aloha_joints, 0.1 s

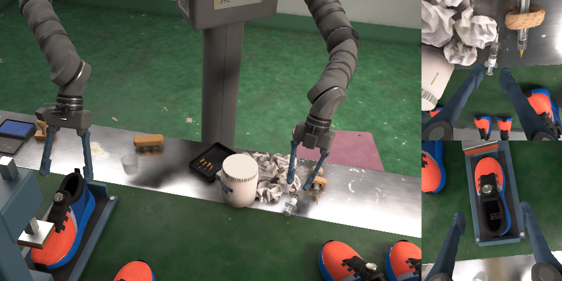R joints 13 97 -33 103 -130 56 46, 484 -654 162, 45 -28 -85, -58 -81 -4, 104. L joints 61 4 -62 62 80 -88 22, 666 -69 78, 23 -30 -92, 79 61 0, 30. Camera 1322 -648 956, -68 32 -66, 40 92 3
[1.068, 0.068, -1.084, 1.076, 1.394, -1.531, 0.380, 0.24, 0.233, 1.693, -0.575, 1.797, -2.277, 0.979, 0.806, 0.84]

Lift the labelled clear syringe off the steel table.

[1.044, 0.036, -1.091, 0.994, 1.348, -1.455, 0.313, 0.24, 0.233, 1.693, -0.575, 1.797, -2.277, 0.978, 0.806, 0.84]
